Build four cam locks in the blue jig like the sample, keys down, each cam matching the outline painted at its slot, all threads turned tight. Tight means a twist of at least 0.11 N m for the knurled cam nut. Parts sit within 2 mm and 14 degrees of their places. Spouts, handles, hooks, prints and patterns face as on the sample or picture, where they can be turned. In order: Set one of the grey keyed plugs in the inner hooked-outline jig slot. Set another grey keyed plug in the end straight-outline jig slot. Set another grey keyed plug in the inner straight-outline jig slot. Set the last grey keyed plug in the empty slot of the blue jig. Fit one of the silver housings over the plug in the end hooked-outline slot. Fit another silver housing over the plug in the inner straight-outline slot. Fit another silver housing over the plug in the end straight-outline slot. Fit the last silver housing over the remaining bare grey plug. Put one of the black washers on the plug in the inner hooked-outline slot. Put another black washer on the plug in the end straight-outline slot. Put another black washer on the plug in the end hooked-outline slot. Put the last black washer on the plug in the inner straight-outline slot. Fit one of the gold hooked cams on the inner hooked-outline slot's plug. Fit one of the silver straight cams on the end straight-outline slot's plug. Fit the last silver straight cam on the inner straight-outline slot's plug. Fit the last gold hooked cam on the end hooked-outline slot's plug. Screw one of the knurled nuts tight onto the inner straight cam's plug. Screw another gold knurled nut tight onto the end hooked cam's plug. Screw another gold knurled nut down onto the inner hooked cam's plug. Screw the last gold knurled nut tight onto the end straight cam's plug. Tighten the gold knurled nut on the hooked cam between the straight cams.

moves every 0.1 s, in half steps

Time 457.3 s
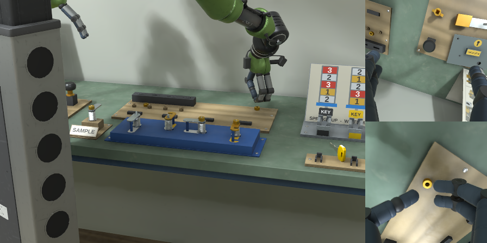C521 R558629639500600499533500406019t500482629i512518631m488517630e512529568 L412582654514599498402514510126t500575645i512426647m488426647e382530576

hold
hold
hold
R499504497
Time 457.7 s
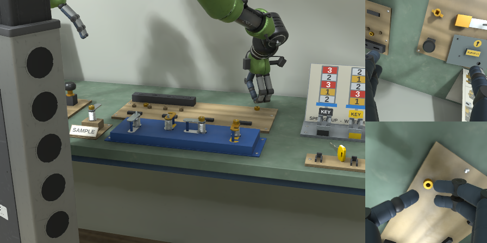C521 R557629639500600500534500406019t500482629i512518631m488517630e513528569 L412582654514599498402515510126t500575645i512426647m488426647e382530576

R499512497
R499522497501500498500
R499528497
R498528496
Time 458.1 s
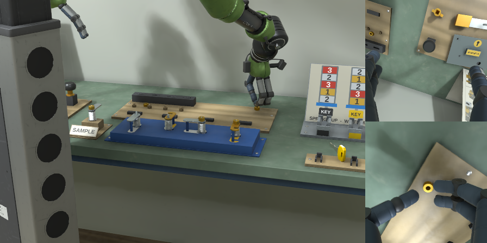C521 R557631639500600500534500406019t500482629i512518631m488517630e514527571 L412582654514599498402515510126t500575645i512426647m488426647e382530576

R499524497
R499518497
R498514499
hold
